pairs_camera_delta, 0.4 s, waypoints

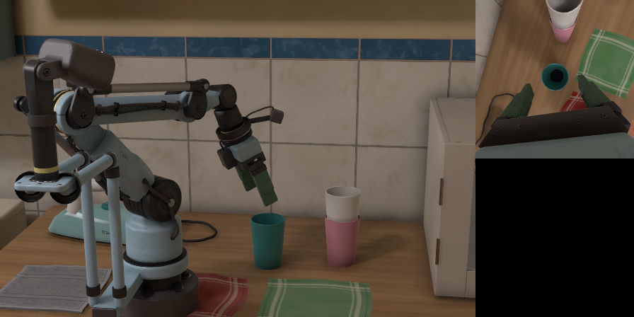R 44 64 1587, 36 85 40, 36 26 -89, 88. Camera 671, -1 -96 -28

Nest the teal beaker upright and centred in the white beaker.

position x=+7 y=+38 z=+13 rotation rx=+0.0 ry=-3.5 rz=-2.7
